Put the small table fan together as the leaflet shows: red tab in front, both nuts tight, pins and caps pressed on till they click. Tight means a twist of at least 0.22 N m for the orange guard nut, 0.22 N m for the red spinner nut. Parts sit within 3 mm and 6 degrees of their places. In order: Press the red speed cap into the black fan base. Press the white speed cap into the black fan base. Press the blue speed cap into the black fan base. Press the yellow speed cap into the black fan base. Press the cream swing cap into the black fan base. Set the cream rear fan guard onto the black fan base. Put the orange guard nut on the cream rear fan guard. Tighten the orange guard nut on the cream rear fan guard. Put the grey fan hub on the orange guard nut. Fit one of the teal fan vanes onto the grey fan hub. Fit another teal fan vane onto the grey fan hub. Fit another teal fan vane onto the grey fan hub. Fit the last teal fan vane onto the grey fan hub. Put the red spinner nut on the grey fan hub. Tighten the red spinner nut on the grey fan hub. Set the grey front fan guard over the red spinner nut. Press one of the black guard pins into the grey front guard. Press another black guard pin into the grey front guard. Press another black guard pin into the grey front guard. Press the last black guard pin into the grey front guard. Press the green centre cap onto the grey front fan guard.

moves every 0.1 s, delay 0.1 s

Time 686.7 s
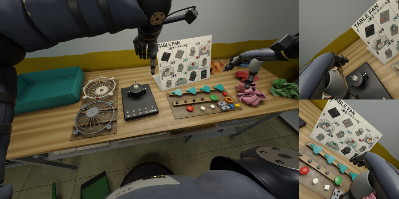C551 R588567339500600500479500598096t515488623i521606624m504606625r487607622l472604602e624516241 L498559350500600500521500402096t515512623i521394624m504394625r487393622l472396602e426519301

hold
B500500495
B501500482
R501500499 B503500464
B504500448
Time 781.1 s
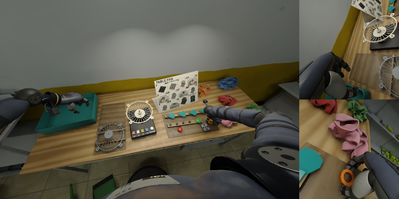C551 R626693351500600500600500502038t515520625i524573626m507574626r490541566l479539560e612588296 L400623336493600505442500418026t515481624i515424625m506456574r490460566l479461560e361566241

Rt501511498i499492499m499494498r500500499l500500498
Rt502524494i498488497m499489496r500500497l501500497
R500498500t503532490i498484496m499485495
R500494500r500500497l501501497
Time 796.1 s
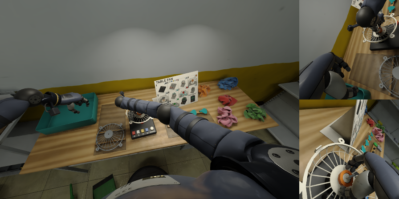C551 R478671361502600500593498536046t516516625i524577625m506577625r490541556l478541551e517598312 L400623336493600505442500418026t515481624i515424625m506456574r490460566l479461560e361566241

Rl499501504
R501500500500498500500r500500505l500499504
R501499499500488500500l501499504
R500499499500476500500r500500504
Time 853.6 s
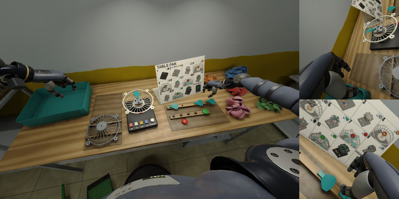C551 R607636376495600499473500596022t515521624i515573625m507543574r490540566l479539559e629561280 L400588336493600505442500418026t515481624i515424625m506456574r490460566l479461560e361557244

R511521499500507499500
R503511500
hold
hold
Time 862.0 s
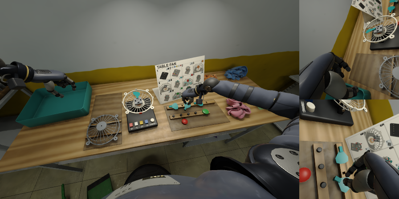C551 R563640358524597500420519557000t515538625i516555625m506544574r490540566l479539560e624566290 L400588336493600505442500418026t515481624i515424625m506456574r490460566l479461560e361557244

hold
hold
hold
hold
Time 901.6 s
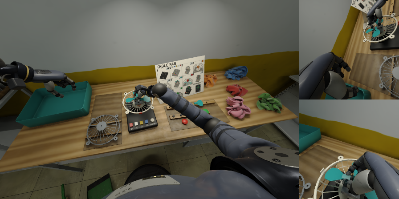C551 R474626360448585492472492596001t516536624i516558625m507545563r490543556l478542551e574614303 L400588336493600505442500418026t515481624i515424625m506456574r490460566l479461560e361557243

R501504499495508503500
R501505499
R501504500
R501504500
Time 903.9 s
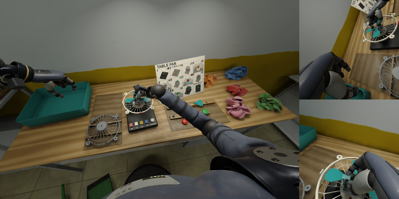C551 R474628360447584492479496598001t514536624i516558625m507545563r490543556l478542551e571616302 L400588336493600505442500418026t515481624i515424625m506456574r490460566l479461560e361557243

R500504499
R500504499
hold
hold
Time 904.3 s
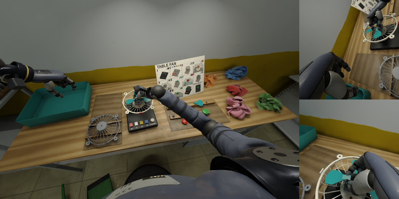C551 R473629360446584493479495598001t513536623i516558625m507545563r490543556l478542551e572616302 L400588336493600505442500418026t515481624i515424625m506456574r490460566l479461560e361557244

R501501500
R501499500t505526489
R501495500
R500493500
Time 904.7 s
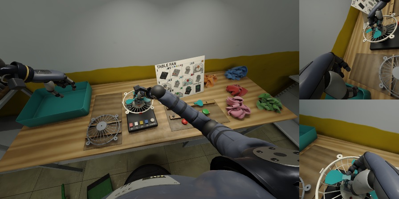C551 R474628359447584492479496598001t513536623i516558625m507545563r490543556l478542551e571616302 L400588336493600505442500418026t515481624i515424625m506456574r490460566l479461560e361557243

R500494500
hold
R500500500
hold
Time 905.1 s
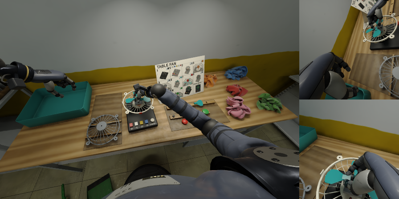C551 R474627359447584492479496598001t513536624i516558625m507545563r490543556l478542551e571616302 L400588336493600505442500418026t515481624i515424625m506456574r490460566l479461560e361557243

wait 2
R501501500497507501500
R501502499495512502500t506527489
R500503499496509501500
R500503500
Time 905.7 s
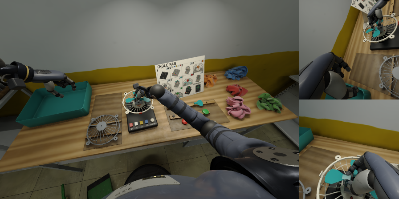C551 R474627359445583494488499599001t514536624i516558625m507545563r490543556l478542551e569617301 L400588336493600505442500418026t515481624i515424625m506456574r490460566l479461560e361557243

R500503500
R501504500
R501504500e503499500
R500504500e503499501
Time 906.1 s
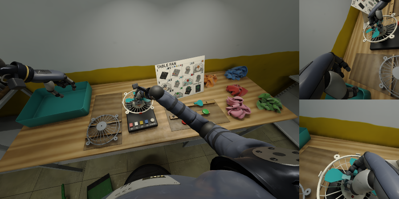C551 R474629359445583494491500600001t515536624i516558625m507545563r490543556l478542551e569618300 L400588336493600505442500418026t515481624i515424625m506456574r490460566l479461560e361557243

hold
hold
hold
R501500500
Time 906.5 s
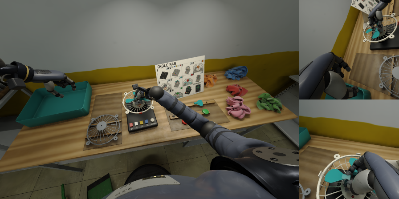C551 R474629360445583495491500600001t515536624i516558625m507545563r490543556l478542551e569618301 L400588336493600505442500418026t515481624i515424625m506456574r490460566l479461560e361557244

R501498499
R500494499
R500492500
R500494500
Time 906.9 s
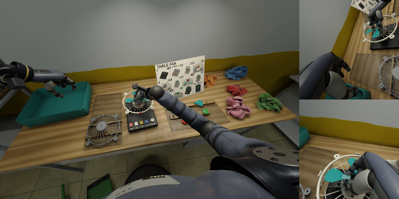C551 R474627359445583494491500600001t515536624i516558625m507545563r490543556l478542551e569617301 L400588336493600505442500418026t515481624i515424625m506456574r490460566l479461560e361557243

hold
R500500500
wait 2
R500500500501491500500
R501499500503483499500
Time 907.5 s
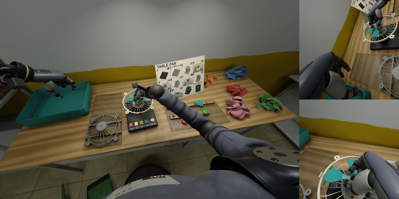C551 R474626359445583494491500600001t515536624i516558625m507545563r490543556l478542551e569617302 L400588336493600505442500418026t515481624i515424625m506456574r490460566l479461560e361557243

R502499501503487499500
R501499501501495500500
hold
hold
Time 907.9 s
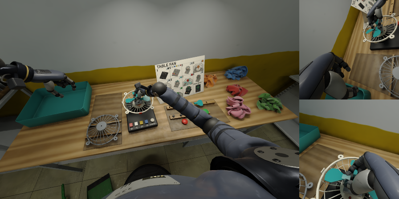C551 R474626359447584488474498597001t515536624i516558625m507545563r490543556l478542551e572614304 L400588336493600505442500418026t515481624i515424625m506456574r490460566l479461560e360557243

R499503499499500500500
R499505499498501500500
R499505499
R500504499
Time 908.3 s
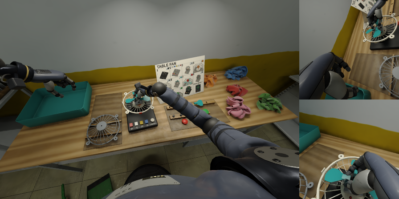C551 R474627359447584487475499597001t515536624i516558625m507545563r490543556l478542551e572615303 L400588336493600505442500418026t515481624i515424625m506456574r490460566l479461560e361557243

R500504499
R501504500
R501504500
hold
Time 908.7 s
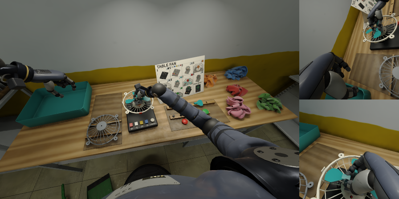C551 R474628359447584487475499597001t516536624i516558625m507545563r490543556l478542551e572615303 L400588336493600505442500418026t515481624i515424625m506456574r490460566l479461560e361557244

hold
R500501500
R500499500
R500495500
R500492499
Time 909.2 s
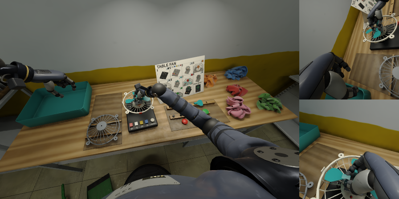C551 R474628359447584487475499597001t516536624i516558625m507545563r490543556l478542551e572615303 L400588336493600505442500418026t515481624i515424625m506456574r490460566l479461560e361557243

hold
R500498500
hold
hold
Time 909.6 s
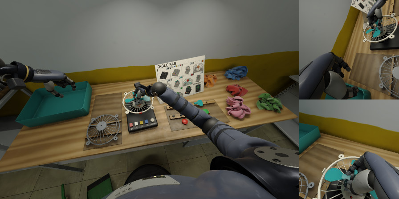C551 R474626359447584487475499597001t516536624i516558625m507545563r490543556l478542551e572614304 L400588336493600505442500418026t515481624i515424625m506456574r490460566l479461560e361557244

hold
R501501501501498499500
R502502501502497498500
R502503501
hold
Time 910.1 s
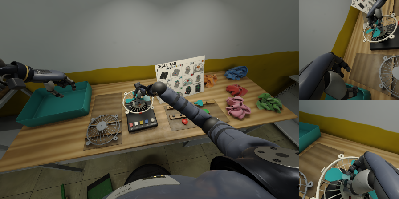C551 R474627359448585487473498596001t516536624i516558625m507545563r490543556l478542551e572614304 L400588336493600505442500418026t515481624i515424625m506456574r490460566l479461560e361557243

R500501500
hold
hold
R499501499
R499502499500500501500
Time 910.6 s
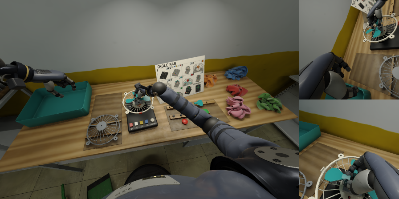C551 R474627359449585487473498596001t516536624i516558625m507545563r490543556l478542551e572614304 L400588336493600505442500418026t515481624i515424625m506456574r490460566l479461560e361557243

R500503500
R501503500
R500503500
R500504500
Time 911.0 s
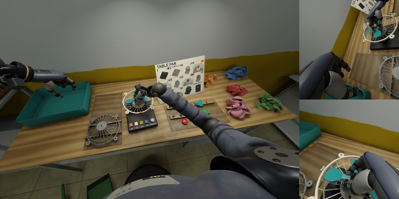C551 R474629359448584487473498596001t516536624i516558625m507545563r490543556l478542551e573615303 L400588336493600505442500418026t515481624i515424625m506456574r490460566l479461560e361557243

hold
Rt504528487i505476489
hold
hold
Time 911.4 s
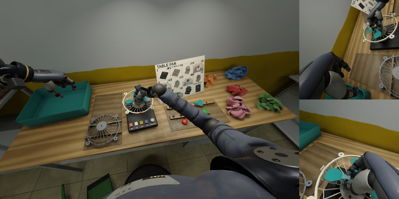C551 R474630359448584487473498596001t516536624i516558625m507545563r490543556l478542551e573615303 L400588336493600505442500418026t515481624i515424625m506456574r490460566l479461560e361557243

R500501499
R500503499
R500504500
R500504500
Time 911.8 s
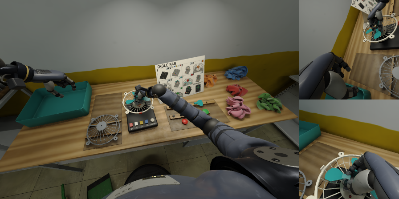C551 R474631359448584487473498596001t516536624i516559625m507545563r490543556l478542551e573615303 L400588336493600505442500418026t515481624i515424625m506456574r490460566l479461560e361557243

Rt503527488
hold
hold
Rt501514495i502487495
Rt500501500i500499500
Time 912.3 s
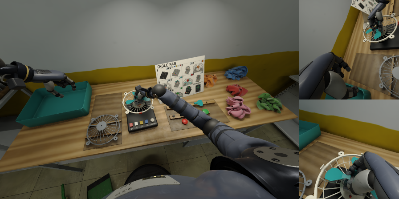C551 R474631359448584487473498596000t516536624i516559625m507545563r490543556l478542551e573615303 L400588336493600505442500418026t515481624i515424625m506456574r490460566l479461560e361557243

Rt500498500i500501500
Rt500497500i500502500
Rt500496500i500503500
Rt499492500i499506500m500500502r500499502l500499501
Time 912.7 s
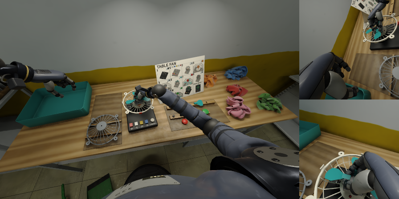C551 R474631359448584487473498596003t516535624i516561625m507545563r490543556l478542551e573615303 L400588336493600505442500418026t515481624i515424625m506456574r490460566l479461560e361557243

Rt498491501i499507500m500500504r500498504l501497503
Rt498491501i499507500m500499504r500499503l501498505
Rt498493501i500506500m500499507r500499506
Rt498494500i500504500m500500504l500500502
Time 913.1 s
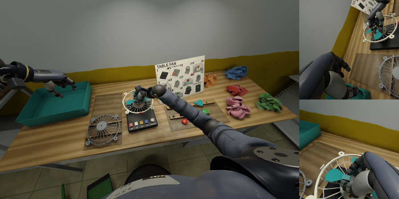C551 R474631359448584487473498596012t516529624i515567625m507545566r490541559l478539554e573615303 L400588336493600505442500418026t515481624i515424625m506456574r490460566l479461560e361557244

Rt498494500m500501504r500499505l500501503
Rt498502500i500498500m500500504l500500504
R500498500t500507499i501493499m500499502r500500501l501500502
R500494499t500508499m500499500r500500499l501500500
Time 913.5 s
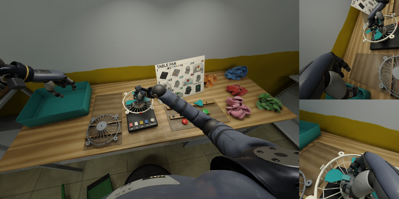C551 R474631359448584487473498596015t516527624i515570625m507544573r490540565l478540558e573615303 L400588336493600505442500418026t515481624i515424625m506456574r490460566l479461560e361557243

R500487500t500507499i501494499m500500498r500500498l501500498
R500479500t500504499i500496499m500500498r500500498
R500475500t499493501i499502501m499500502r500500502l500500502
R500476500r500500502l500500502
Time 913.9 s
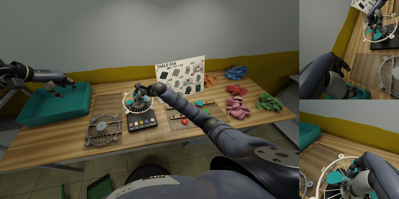C551 R474626359448584487473498596004t516534623i516563624m507544571r490540564l479540557e572614304 L400588336493600505442500418026t515481624i515424625m506456574r490460566l479461560e361557243

R500483500
R500492500r500500501l500500501
Rm500500501
hold
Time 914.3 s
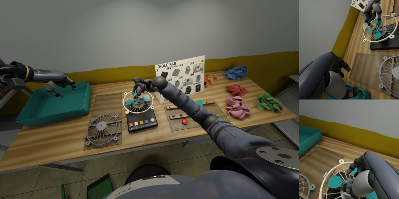C551 R474619359448584487473498596013t515526624i515567625m506543574r490540566l478539560e571612307 L400588336493600505442500418026t515481624i515424625m506456574r490460566l479461560e361557243

hold
B500500505
B500500519
L499500499 B500500538
R498499499 B500500552
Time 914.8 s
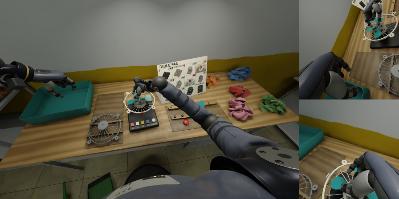C551 R473619359448584487473498596013t515526624i515567625m506543574r490540566l478539560e571612307 L399588336493600505442500418026t515481624i515424625m506456574r490460566l479461560e360557243

L497500498 B500500556
B500500550
B500500537
B500500518
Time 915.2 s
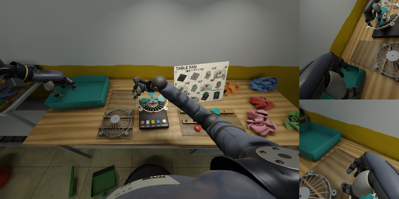C551 R474618359448585487473498596013t515526624i515567625m506543574r490540566l478539560e573612306 L399588336493600505442500418026t515481624i515424625m506456574r490460566l479461560e362557245

L503499501
R502500501 L503500502
hold
hold
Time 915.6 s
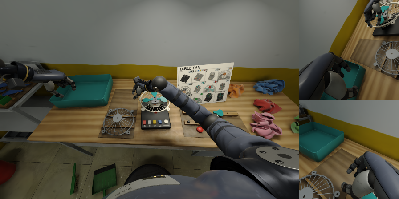C551 R474618359448584487473498596013t515526624i515567625m506543574r490540566l478539560e571612307 L400588336493600505442500418026t515481624i515424625m506456574r490460566l479461560e360557243

hold
hold
hold
R513500501499488498500
R527500501498475495500
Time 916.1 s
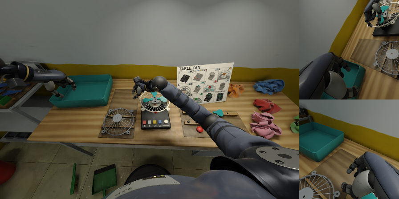C551 R474619359449585486471498596013t515526624i515567625m506543574r490540566l478539560e573610308 L400588337493600505442500418026t515481624i515424625m506456574r490460566l479461560e361557244

R539498503498466493500
R545498502498461492500
R547497502499458493500
R546497500500456493500
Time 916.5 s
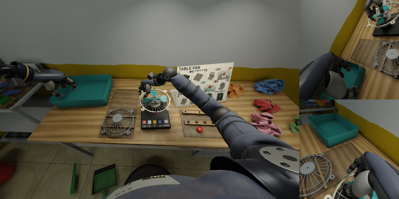C551 R489619359468588465434505575013t515526624i515567625m506543574r490540566l478539560e581601312 L400588337493600505442500418026t515481624i515424625m506456574r490460566l479461560e360557243

R545498499502456492500
R546498498503456492500
R547498498504457492500
R548498497505457492500
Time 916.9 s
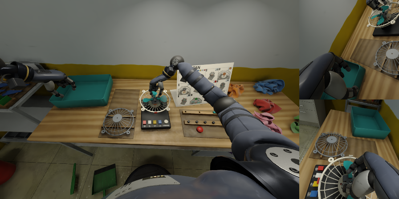C551 R510618358503591458403513522013t515526624i515567625m506543574r490540566l478539560e582592318 L400588337493600505442500418026t515481624i515424625m506456574r490460566l479461560e361557243

R551500496506457494500e510474508
R554501495506457495500e522466504
R559503495505459497500e530463499
R561505494504460500500e534466492
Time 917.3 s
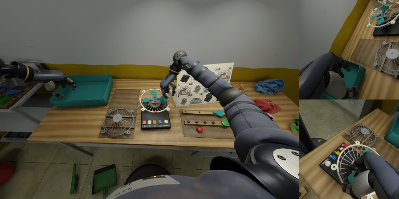C551 R532618357532592478410523463013t515526624i515567625m506543574r490540566l478539560e587581321 L400588337493600505442500418026t515481624i515424625m506456574r490460566l479461560e361557243

R563507493503463502500e535470487
R564508493501467503500e533480482
R564511494499471503500e529491480
R563513494497474503500e525496480
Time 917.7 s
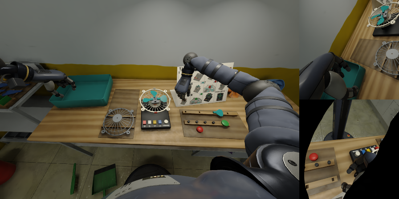C551 R562622356535594504445524420013t515526624i515567625m506543574r490540566l478539560e604569314 L400588337493600505442500418026t515481624i515424625m506456574r490460566l479461560e361557244

R562515494494478503500e521498481
R561515494493481503500e516499485
R561517494492483502500e512501488
R560517494491484502500e509500490
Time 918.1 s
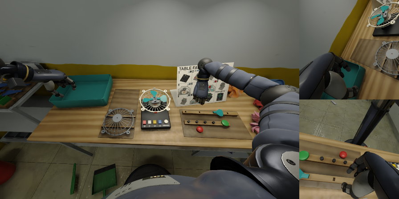C551 R588628353529596506472514405013t515526624i515567625m506543574r490540566l478539560e612568306 L400588337493600505442500418026t515481624i515424625m506456574r490460566l479461560e361557244

R559518495491484501500
R555519496491485500500
R538524497494489500500
R519526499497494500500
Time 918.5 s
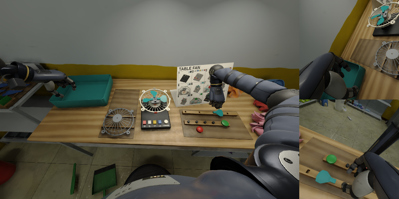C551 R610635351526597500491502400013t515526624i515567625m506543574r490540566l478539560e613569304 L400588337493600505442500418026t515481624i515424625m506456574r490460566l479461560e361557244

R506517500
R500506500
hold
hold
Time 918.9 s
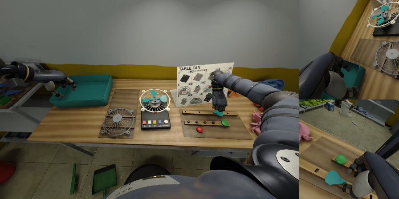C551 R615642350526597498496499400013t515526624i515567625m506543574r490540566l478539560e612571305 L400588336493600505442500418026t515481624i515424625m506456574r490460566l479461560e361557243

R498512500499501498500i500501500
R497524501497502497500
R497528501497502498500
R499523501499501499500
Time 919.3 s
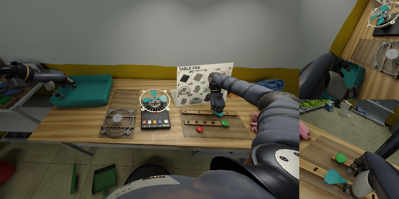C551 R614647350528596496495497400014t515526624i515567625m506543574r490540566l478539560e609574307 L400588337493600505442500418026t515481624i515424625m506456574r490460566l479461560e361557244

R500513500
hold
hold
hold
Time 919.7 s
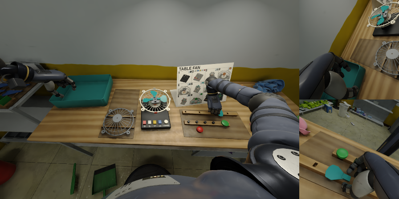C551 R614654351529596495494497400014t515526624i515568625m506543574r490540566l478539560e606577309 L400588337493600505442500418026t515481624i515424625m506456574r490460566l479461560e361557244

Rt500503500i500496500
Rt500504500
Ri500495500
Rt500503500i500495500
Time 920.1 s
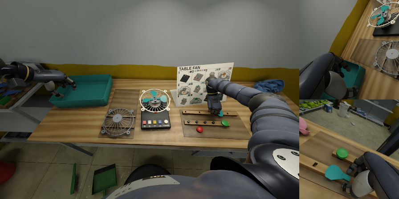C551 R614654350529596495494497400011t515528624i516565625m506543574r490540566l478539560e606577309 L400588337493600505442500418026t515481624i515424625m506456574r490460566l479461560e361557243

Rt500503500i500495500
Ri500495500
Rt500503500i501495500
Rt500503501i500499500
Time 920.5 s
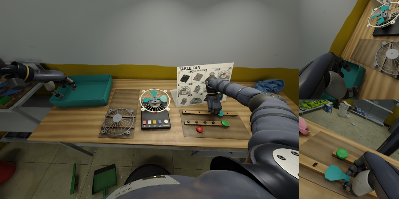C551 R614653350529596495494497400005t515532624i516560626m506543574r490540566l478539560e606577309 L400588337493600505442500418026t515481624i515424625m506456574r490460566l479461560e361557244

Rt500503500
Rt500504499i501492498
R500501500t501514494i503481493m500500497r500500497l501500498
Rt502523490i505472487
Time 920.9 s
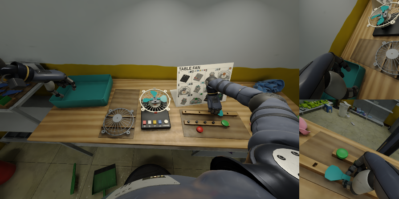C551 R614653350529596495494497400003t515534625i516560626m506543574r490540566l478539560e606577309 L400588337493600505442500418026t515481624i515424625m506456574r490460566l479461560e361557244

R500500500t503526489i506471486m500500497r500500497l501500497
R500497501m500500497r500500497l501500497
R500493501m500500497r500500497
R500488500m500500497r500500497l500500498
